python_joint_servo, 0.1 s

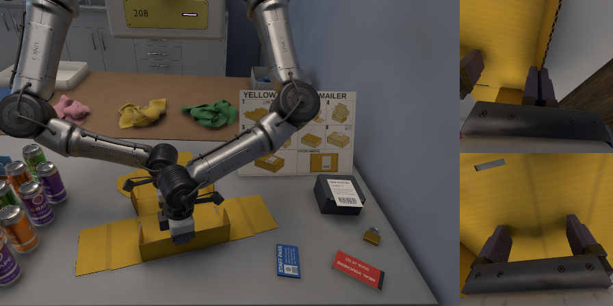R joints 37 19 -95 94 36 -75 -15, 302 -24 25, 0 0 -100, -98 -18 0, 86. L joints 49 14 -91 77 52 -72 -9, 446 16 67, 0 0 -100, 98 18 0, 3. Torso joints 543. Base. Camera 907 42 664, -80 14 -59, 14 99 6
right.servo_j([0.640, 0.339, -1.659, 1.641, 0.636, -1.304, -0.270])
right.gripper.move(0.086)
left.servo_j([0.855, 0.238, -1.591, 1.350, 0.911, -1.262, -0.161])
left.gripper.move(0.003)
torso.move(0.543)
base.move(0.000, 0.000, 0.000)

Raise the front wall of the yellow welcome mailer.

right.servo_j([0.637, 0.457, -1.665, 1.804, 0.614, -1.336, -0.239])
left.servo_j([0.852, 0.240, -1.595, 1.350, 0.900, -1.254, -0.159])
left.gripper.move(0.000)
